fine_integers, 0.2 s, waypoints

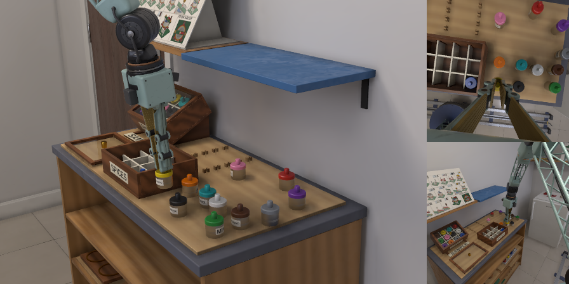R 688 -488 945, 12 -1 -99, 0 -100 1, 12. Base. Camera 58 -1771 1480, 49 81 -33, 85 -53 -4
68830,-48764,94484,31304,-13,1832,1225,0,0,0

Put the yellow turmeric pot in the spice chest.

70984,-44927,98383,31434,78,1602,0,-4,-42,0
